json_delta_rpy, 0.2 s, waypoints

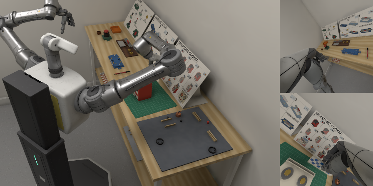R 609 -219 217, 0 -2 -100, 86 -52 1, 0, tips 17 41 135, 26 57 136, 7 58 135, -11 45 62. L 465 380 378, 0 0 -100, -95 -32 0, 104, tips 9 10 133, 25 -112 135, 6 -113 135, -11 -113 131. Base. Camera -575 -926 1148, 64 44 -63, 59 -81 3

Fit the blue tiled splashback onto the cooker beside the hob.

{"right": {"position": {"x": 9.0, "y": 44.2, "z": -2.8}, "rotation": {"roll": 0.2, "pitch": -0.1, "yaw": 0.1}, "thumb": {"thumb_x": -1.0, "thumb_y": 8.0, "thumb_z": -3.0}, "index": {"index_x": -1.2, "index_y": -5.9, "index_z": -1.8}, "middle": {"middle_x": -0.8, "middle_y": -3.2, "middle_z": -2.1}, "ring": {"ring_x": 0.0, "ring_y": -0.8, "ring_z": 0.5}}, "left": {"position": {"x": 0.0, "y": 0.2, "z": -0.1}, "rotation": {"roll": -0.1, "pitch": 0.0, "yaw": 0.0}}}
